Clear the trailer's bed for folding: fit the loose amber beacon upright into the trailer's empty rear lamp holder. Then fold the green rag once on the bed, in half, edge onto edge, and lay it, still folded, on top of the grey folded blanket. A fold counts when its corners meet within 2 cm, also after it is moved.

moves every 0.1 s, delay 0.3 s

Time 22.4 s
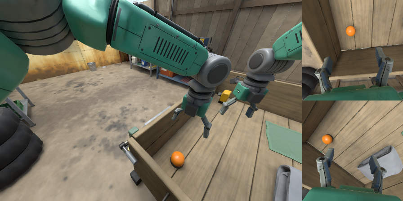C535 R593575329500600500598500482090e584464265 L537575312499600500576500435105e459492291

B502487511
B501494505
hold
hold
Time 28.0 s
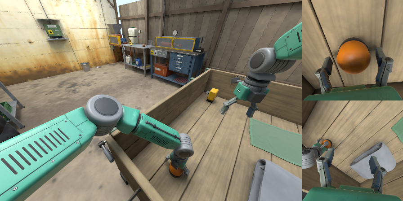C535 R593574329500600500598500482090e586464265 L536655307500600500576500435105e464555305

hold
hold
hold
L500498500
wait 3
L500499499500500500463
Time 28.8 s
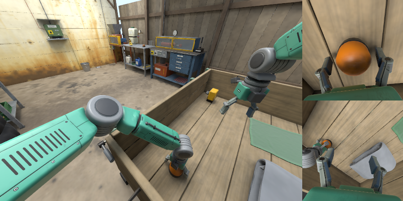C535 R593574329500600500598500482090e586464265 L536655307500600500576500435105e464555305

hold
L499498499
hold
hold
hold
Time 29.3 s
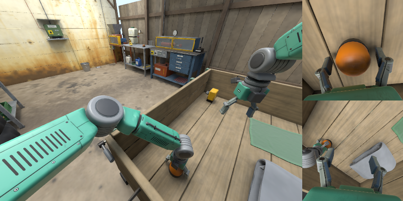C535 R593574329500600500598500482090e586464265 L536656307500600500576500435101e465555305

hold
hold
L499487499
L499474499
L500462500e492479505
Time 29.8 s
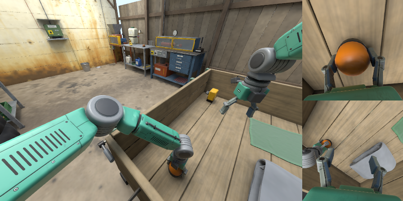C535 R593574329500600500598500482090e586464265 L536655307500600500576500435076e464555305

L500454499e492477505
L499448499
L499445499
L499445499e492468501
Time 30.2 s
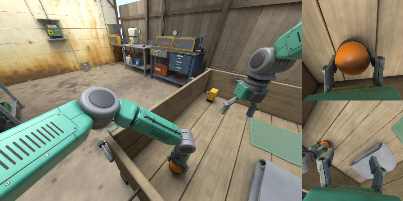C535 R593574329500600500598500482090e586463265 L536644307500600500576500435076e463548306

L499445500e492472500
L499445500e492473499
L499444499e493474498
L500444499e495473496
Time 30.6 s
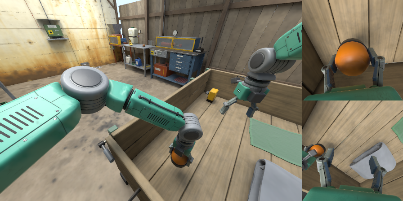C535 R593575329500600500598500482090e586464265 L536621307500600500576500435076e458534307

L498445500e493475496
L493447503
L485450508
L474458515e474483500
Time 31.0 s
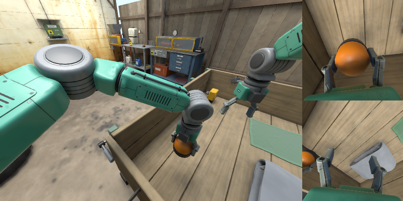C535 R593575329500600500598500482090e586464265 L536598307500600500576500435076e455521306

L464469520e466491503
L457483525e461496504
L454492526e461499503
L453497526e461503502
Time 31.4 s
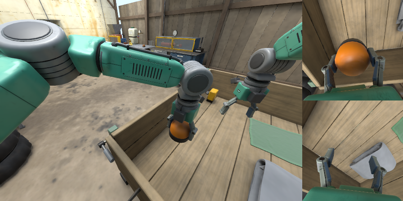C535 R593575329500600500598500482090e585464265 L528579312500600500576500435076e446511305

L453498527e462505501
L453499527e464506500
L453498527e465506498
L454498526e467506497
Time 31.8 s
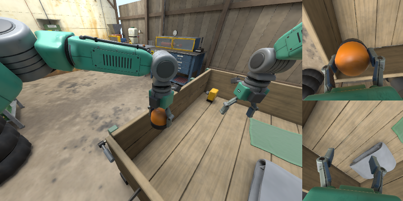C535 R593574329500600500598500482090e586464265 L509576324501600500576500435076e428509306

L454498526e469506496
L453498527e470505494
L453499527e473507494
L453499527e475508494
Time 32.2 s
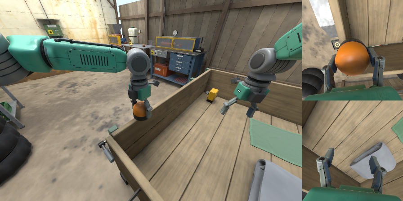C535 R594575329500600500598500482090e586464265 L489576336500600500576500435076e412512305

L454501526e478509495
L455508525e480512496
L458518523e484515498
L466530519e488519500
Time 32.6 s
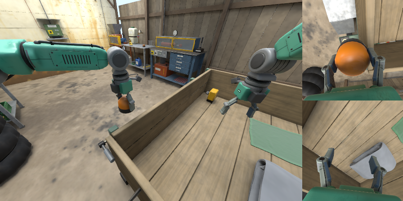C535 R594575329500600500598500482090e587464265 L469576348500600500576500435076e399514302

L476540514e493523503
L486547508e498525505
L495551502e502525506
L499552499e505526507
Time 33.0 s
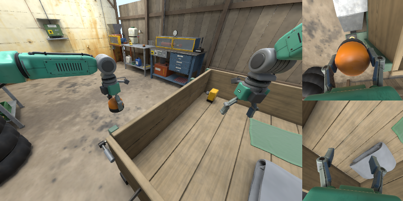C535 R594575329500600500598500482090e587464265 L453587357500600500576500435076e391520301

L500551499e506529507
L500550499e508529507
L500549498e507528505
L500543498e508524505
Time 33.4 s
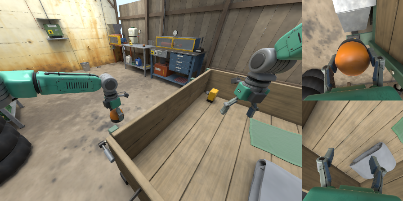C535 R594574329500600500598500482090e587464265 L451609359500600500576500435076e391531302

L500535499e510522505
L501525499e506518502
L501516499e507512503
L500508498e503508501
